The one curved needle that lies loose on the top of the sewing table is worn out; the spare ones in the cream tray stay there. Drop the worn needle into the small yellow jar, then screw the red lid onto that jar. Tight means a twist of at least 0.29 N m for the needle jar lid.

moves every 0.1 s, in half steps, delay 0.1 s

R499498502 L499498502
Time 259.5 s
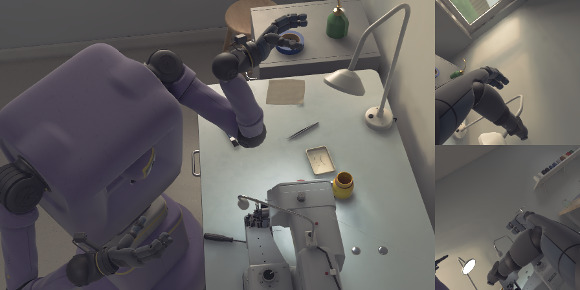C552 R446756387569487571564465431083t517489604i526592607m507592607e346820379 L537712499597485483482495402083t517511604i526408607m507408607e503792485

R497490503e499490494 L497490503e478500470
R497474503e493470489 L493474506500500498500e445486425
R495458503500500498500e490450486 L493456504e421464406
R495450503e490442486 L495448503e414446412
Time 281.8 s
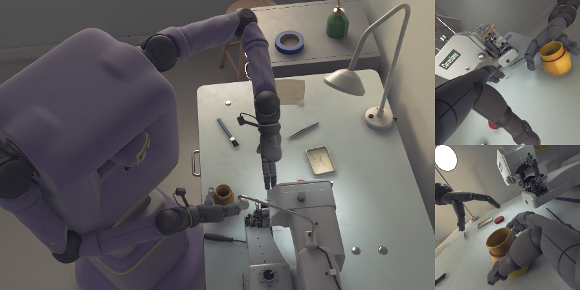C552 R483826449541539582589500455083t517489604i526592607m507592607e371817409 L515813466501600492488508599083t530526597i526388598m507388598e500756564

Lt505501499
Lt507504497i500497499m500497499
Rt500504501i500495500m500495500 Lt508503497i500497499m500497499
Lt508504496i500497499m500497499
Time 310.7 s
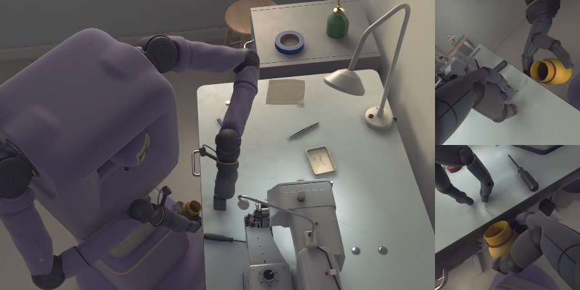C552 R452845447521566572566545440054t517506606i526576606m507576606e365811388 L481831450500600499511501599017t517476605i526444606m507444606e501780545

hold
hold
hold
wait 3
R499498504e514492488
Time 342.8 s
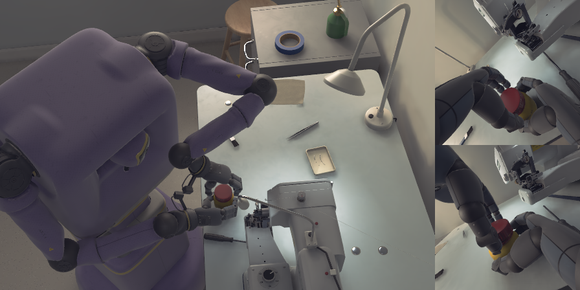C552 R481829448541539582590500456054t517504606i526574606m507574606e371816402 L481815448500600500401500484062t517499605i526421606m507421606e510759495

hold
L499498502500496500500
hold
hold
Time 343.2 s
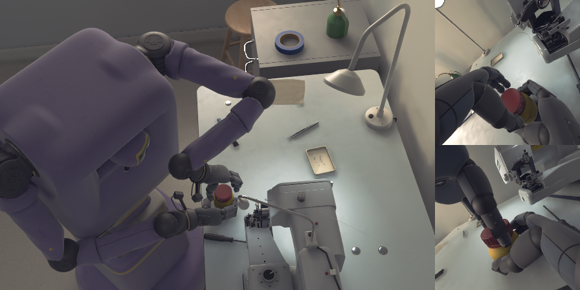C552 R481829448541539582590500456054t517504606i526574606m507574606e371815402 L482815448500600500409500460062t517499605i526421606m507421606e509756490

Lt500494500i500505500m500505500
Li500506500m500506500
Lt500494500
Lt500495500i500505500m500505500
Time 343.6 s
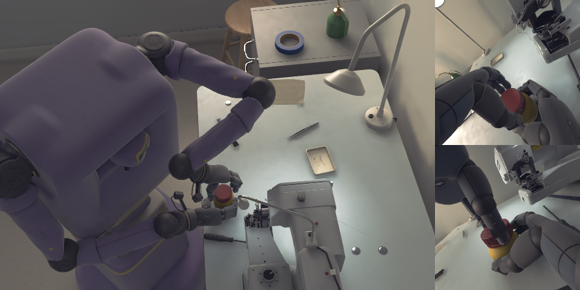C552 R481829448541539582590500456054t517504606i526574606m507574606e371815402 L482815448500600500409500459053t517494605i526426606m507426606e509756490

Lt500495500i500505500m500505500
Lt500501500i500505500m500505500
Lt500497500i500502500m500501500
Lt501486499i500508499m500504500
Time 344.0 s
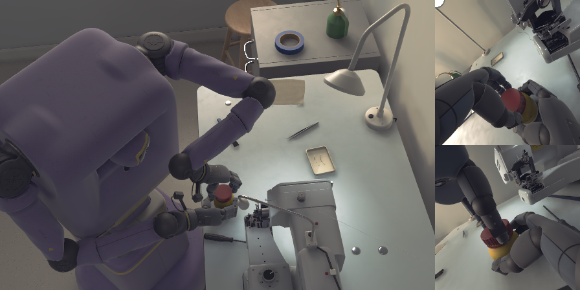C552 R481829448541539582590500456054t517504606i526574606m507574606e371815402 L482815448500600500409500460048t517493605i526430606m507430606e509756490

Lt501475496i500514497m500507499
Lt502472495i500517496m500509499
Lt502472494i500519495m500511498
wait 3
L498496500500542500500e509456502
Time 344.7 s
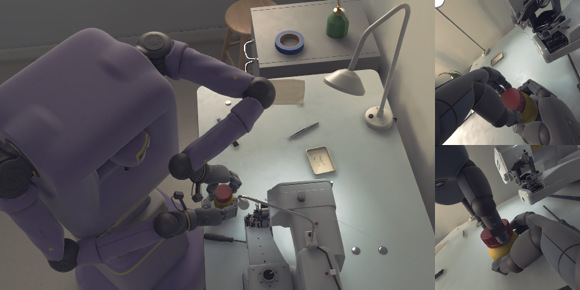C552 R481829448541539582590500456054t517504606i526574606m507574606e371815402 L482815448500600500409500460044t517489605i526430606m507430606e509756490

L498498500500582502500
L499498502500598502500e521444542
L499498502500600502500
L498498500500598502500
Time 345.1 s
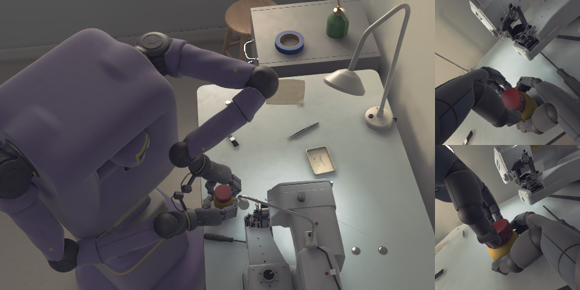C552 R481829448541539582590500456054t517504606i526574606m507574606e371816402 L481815448500600500400500507044t518489606i526430606m507430606e512746494

L498498500500598502500t499473494
L499498502499600502500
Rt498526497 L497498503499600502500e504460592
L496498501500598502500
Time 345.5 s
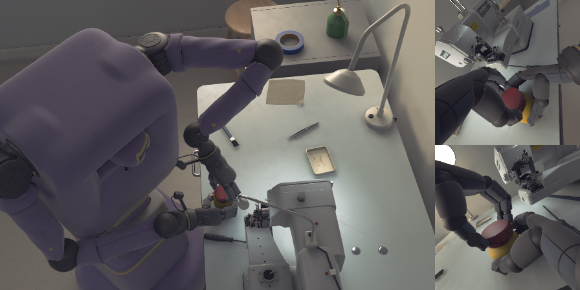C552 R482829448541539582589500455054t518504606i526574606m507574606e371816402 L482815448500600500432500573044t520489606i526430606m507430606e516739512

L496498499500592502500t494473494i500520495
L496498501499560502500
L497498503500526502500
Rt496527496i500483497m500492499 Lt491474494
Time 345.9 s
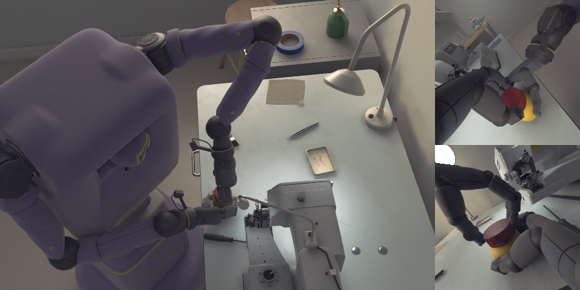C552 R482829449542539582589500454052t519504606i526572606m507572606e371816404 L482815448500600499485501599044t523489606i526430606m507430606e515731523

hold
hold
L495500503502496500500t489474494m501512498
Rt494527496 L495500503502488500500
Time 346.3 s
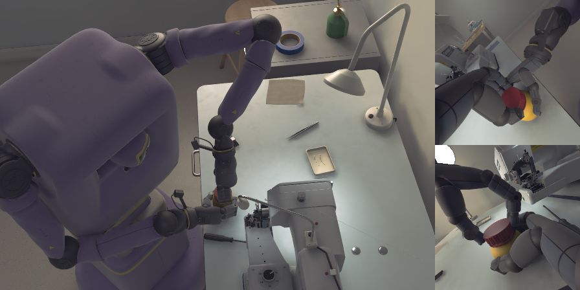C552 R482829449542539582589500454052t519504606i526572606m507572606e370816404 L482815448500600499487501599044t523489606i526429606m507429606e515730524

hold
hold
Rt496521498i500486498m501493500
Rt498508500i500495500m500497500 Lt490474494m501512498
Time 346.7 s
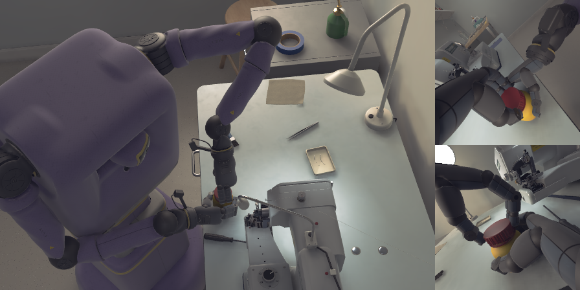C552 R482829449542539582589500454052t518505606i526572606m507572606e370816404 L482815448500600499481501598044t521489606i526429606m507429606e515732524

Rt500499500i500501500m500501500
Rt500497500i500503500m500503500
Rt500496500i500504500m500504500
Rt499488499i500517500m500514500
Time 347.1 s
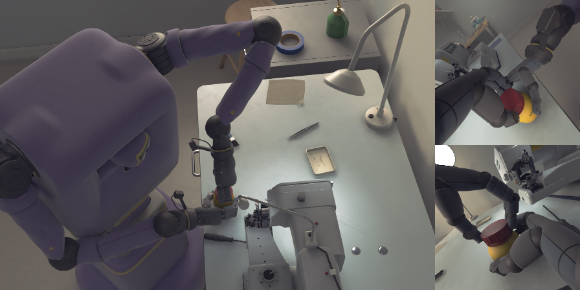C552 R482829448542539582589500455059t519501606i526575606m507575606e371816403 L482815448500600499482501598044t512489605i526429606m507429606e515732524

Rt498486497i500521499m500517500 Lt501474494i501520495m501511498
Rt498491498i500514500m500512500 L498498499500498500500
Rt499498499i500505500
Lt503473495m501511498
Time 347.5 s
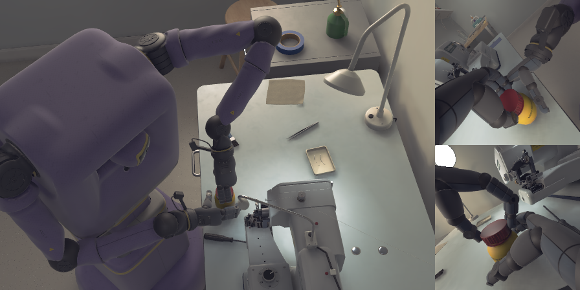C552 R482829448541539582590500456083t517488604i526592606m507592606e371816402 L482815448500600500481500598045t511490605i526430606m507430606e515732523

hold
Lt504473495
hold
hold
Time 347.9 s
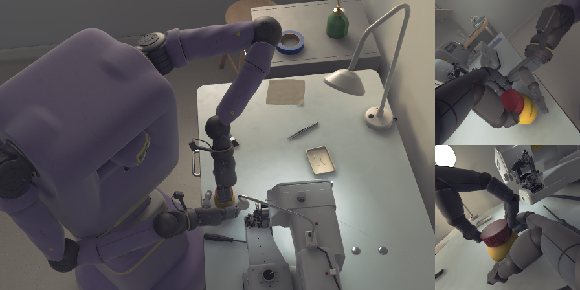C552 R482829448541539582590500456083t517489604i526592606m507592606e371816402 L482815448500600500481500598044t513490605i526430606m507430606e515732523

hold
hold
hold
R490490486 Lt503473494
R482482469 L499496502
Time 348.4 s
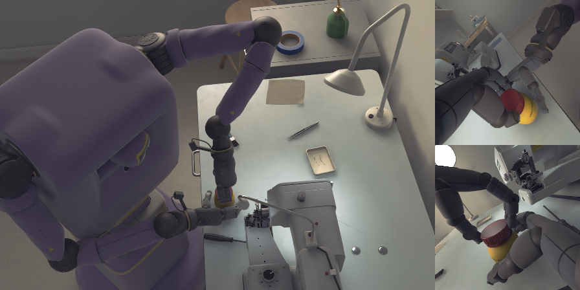C552 R482829448541539582590500456083t517489604i526592606m507592606e371816402 L482815448500600500481500598044t514490605i526430606m507430606e515732523

R476476452 L508488515e496500528
R471472447 L519478526e492504558
R462466446 L533472533500496500500e488504577
R457460449 L549474533500490500500e483510580
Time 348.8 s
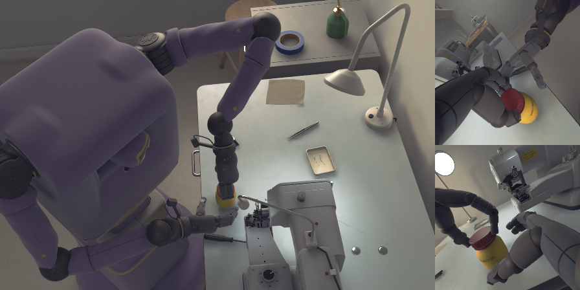C552 R477825439541539582590500455083t517489604i526592606m507592606e366813394 L484813451500600500481500598044t516490605i526430606m507430606e514732530

R452458454 L572484526500482500500e481522573
R448452463 L589490517500474500500e483528556
R447458470 L595498516502468500500e486536545
R456462474 L596498513502468500500e490526527
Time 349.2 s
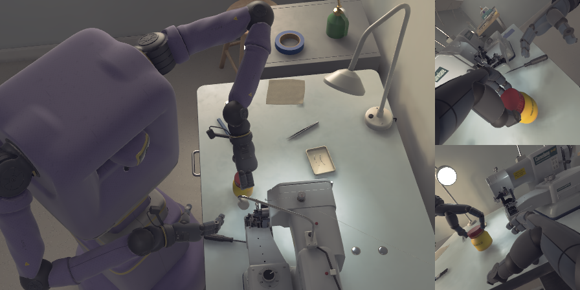C552 R467816429541539582589500455083t517489604i526592606m507592606e356810384 L500810457500600499468500595044t516490605i526430606m507430606e511736546

R466468479 L598498515500468500500
R474478486 L597498511500470498500
R484488494 L597498507500476498500
L593500502501482498500
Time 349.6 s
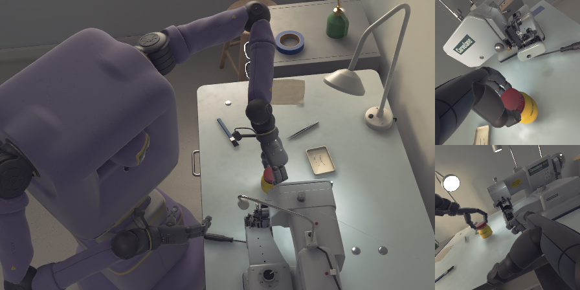C552 R459809424541539582590500455083t517489604i526592606m507592606e349807379 L521810460500600500447500585044t516490605i526430606m507430606e509740550

R498498500 L590502496502486500500
L584502492500492500500
L583502488500496498500e515492459
L581502484e515492453
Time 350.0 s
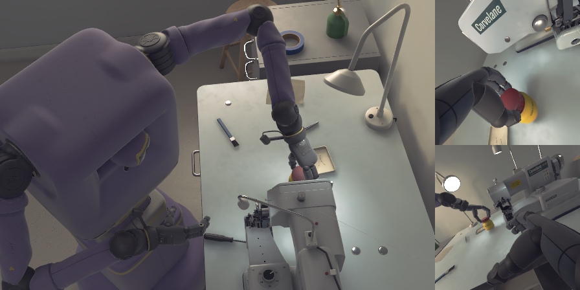C552 R459809424541539582590500456083t517489604i526592606m507592606e349807379 L542810459499600500438499579044t516490605i526430606m507430606e511739545

L578502483e516498447
L573504486e514504447
L561502489
L545502491t502473494m500511498
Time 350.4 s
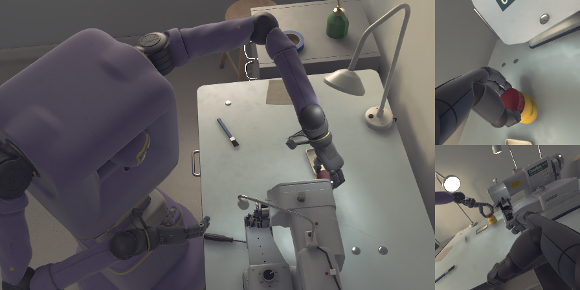C552 R459809424541539582590500456083t517489604i526592606m507592606e349807379 L559812455499600500438500578044t516490605i526430606m507430606e514739535

L523510494
L508514498
hold
L496500501
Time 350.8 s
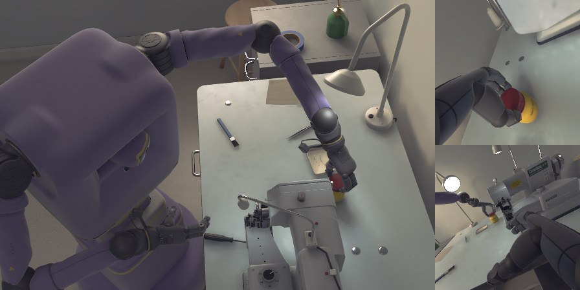C552 R459809424541539582590500456083t517489604i526592606m507592606e349807379 L566814454500600500438500578044t517490605i526430606m507430606e515741530

hold
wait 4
L496502501
L496504501
hold
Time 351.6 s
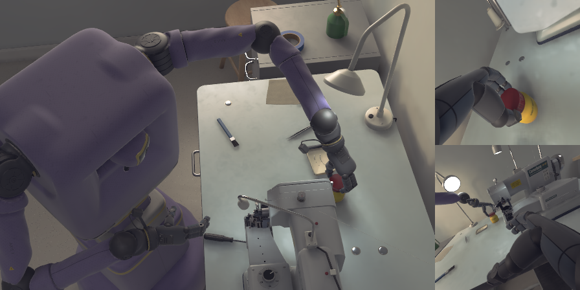C552 R459809424541539582590500456083t517489604i526592606m507592606e349807379 L566815453500600500438500578044t517490605i526430606m507430606e515741530

hold
L499504502
hold
Lt500481497i500514497m500508499
Lt500494500i500504500m500502500
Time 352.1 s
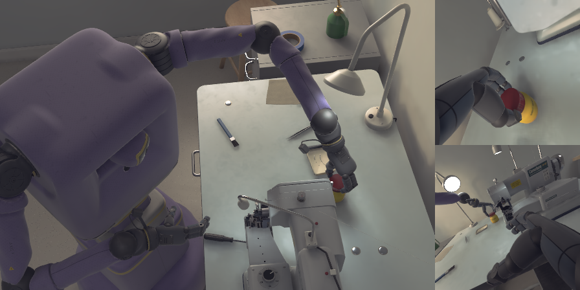C552 R459809424541539582590500456083t517489604i526592606m507592606e349807379 L566815453500600500437500578044t517490605i526430606m507430606e515741530

Lt500501500i500499500m500499500
Lt500503500i500496500m500496500
Lt500505500i500494500m500494500
L496500501t500514499i500487500m500485500
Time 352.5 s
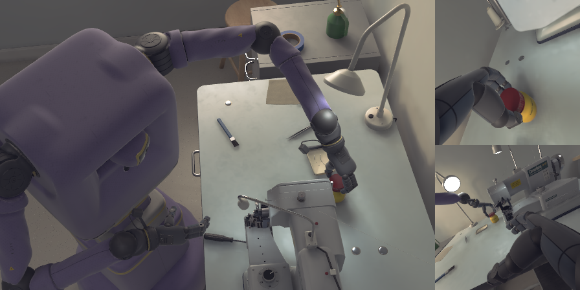C552 R459809424541539582590500456083t517489604i526592606m507592606e349807379 L566815454500600500437500578050t518493606i526427606m507427606e515742530

Lt499511500i500490500m500489500
Lt499506500m500494500
Li500499500
Lt500499500
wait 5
L496496499
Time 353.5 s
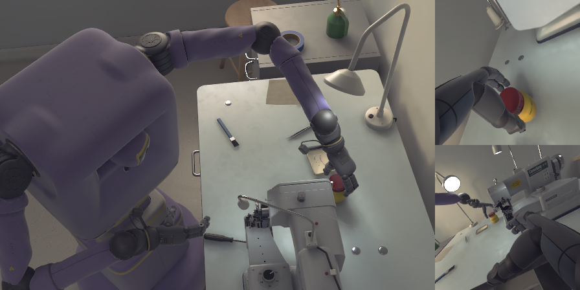C552 R459809424541539582590500456083t517489604i526592606m507592606e349807379 L566816454500600500438500578071t517503605i526417607m507417607e515742530

hold
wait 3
L496496501
L496492501t500506499i500494500m500494500
L496476501
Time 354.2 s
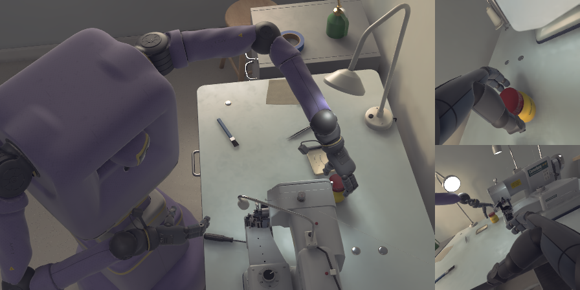C552 R459809424541539582590500456083t517489604i526592606m507592606e349807379 L566815454500600500438500578072t517503605i526416607m507416607e515742530

L492456500
L484444504498498499500t500502500
L473442509495494495500
L455456517491488490500
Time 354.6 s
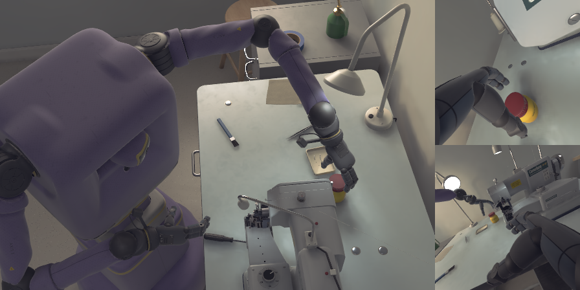C552 R459809424541539582590500456083t517489604i526592606m507592606e349807379 L564806454501600499437502577083t517509605i526411607m507411607e515738533

L440472523488484486500e482492560
L432476525484482483500e478506563
L430476525483480481500
L436478524484482483500
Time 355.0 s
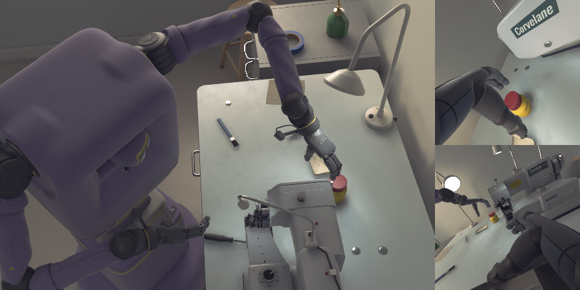C552 R459809424541539582590500456083t517489604i526592606m507592606e349807379 L552800459513599490429516568083t517509605i526411607m507411607e510737547

L445478520486484487500
L456482515489488490500
L467488510492492492500
L481492507
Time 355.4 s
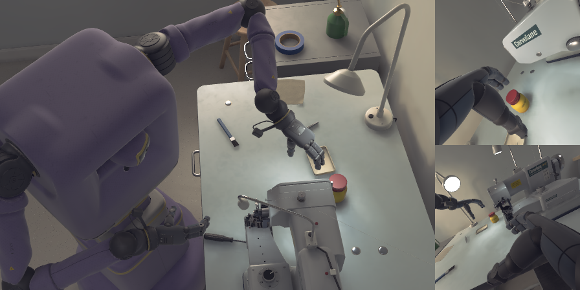C552 R459809424541539582590500456083t517489604i526592606m507592606e349807379 L541796463523596482424529558083t517509605i526411607m507411607e506741557

L492496502500498498500
hold
hold
hold
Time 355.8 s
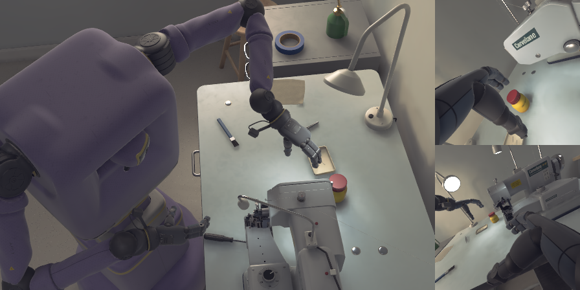C552 R459809424541539582590500456083t517489604i526592606m507592606e349807379 L540796464525595482423531556083t517509605i526411607m507411607e505741558

L498496500
hold
hold
hold
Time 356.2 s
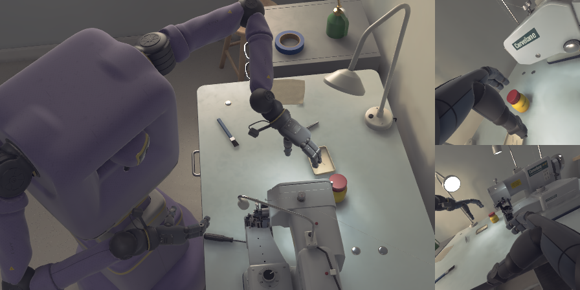C552 R459809424541539582590500456083t517489604i526592606m507592606e349807379 L540796464525595482423531556083t517509605i526411607m507411607e505741558

hold
hold
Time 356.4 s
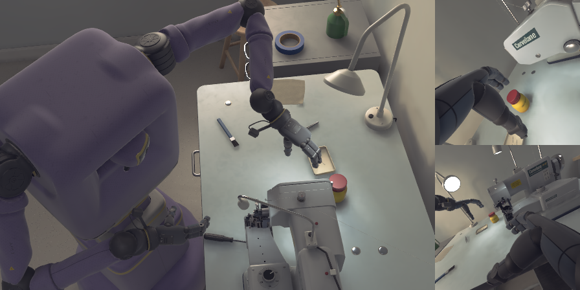C552 R459809424541539582590500456083t517489604i526592606m507592606e349807379 L540796464525595482423531556083t517509605i526411607m507411607e505741558

hold
hold
hold
hold
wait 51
done
